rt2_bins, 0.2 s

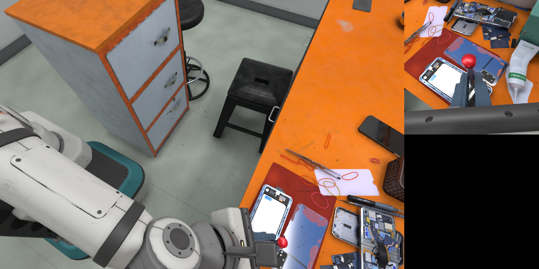R 138 -754 89, 42 -62 -66, -83 -56 1, 8. Camera 78 -651 516, 41 23 -88, 48 -88 -1

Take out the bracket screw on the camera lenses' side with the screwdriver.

0 129 129 128 129 127 84 255
